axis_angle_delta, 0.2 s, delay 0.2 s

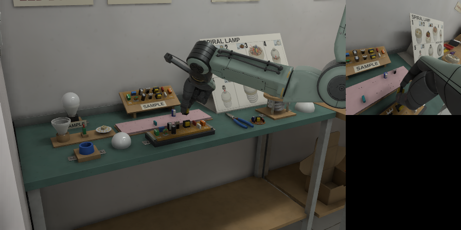R 435 -332 88, 32 -21 -92, -48 -88 4, 9, tips 19 37 148, 21 75 150, 8 54 76, -13 51 68. Base. Camera 482 715 472, 0 -93 -37, -100 0 1

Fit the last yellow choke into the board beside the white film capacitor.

position: -0.8 3.2 -0.2; rotation: 0.02 0.00 -1.00 27.5; gripper: 0.0; thumb: 0.1 1.1 -0.3; index: 0.2 -1.1 -0.3; middle: 0.0 -0.1 0.1; ring: 0.0 0.0 0.0
base: 0.0 0.0 0.0
